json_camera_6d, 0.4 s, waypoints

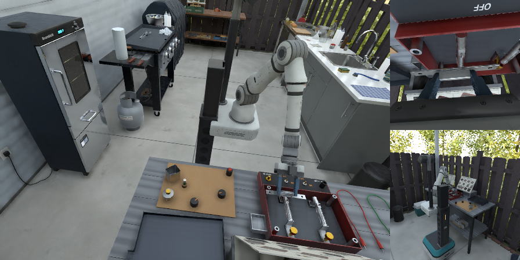R 398 268 890, -13 99 -10, 99 13 -5, 59. Base. Camera 1726, 7 -77 -63
{"arm": {"position": [0.398, 0.268, 0.890], "rotation": [0.035, 0.109, 0.993, 0.991, 0.126, -0.049], "gripper": 0.059}, "base": [0.000, 0.000, 0.000]}

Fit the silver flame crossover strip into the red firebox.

{"arm": {"position": [0.473, 0.288, 0.892], "rotation": [0.035, 0.109, 0.993, 0.991, 0.126, -0.049], "gripper": 0.050}, "base": [0.000, 0.000, 0.000]}
